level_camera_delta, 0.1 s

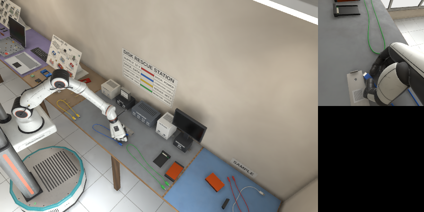R -99 1544 1082, 30 88 36, 26 29 -92, 3, tips 24 49 154, 26 85 157, 9 62 106, -14 57 94, -30 56 85. Base. Camera 1550, 8 73 68, 99 -11 0

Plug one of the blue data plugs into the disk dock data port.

R501501509499495500501t500500500i500500500m500500500r500501500l501500500
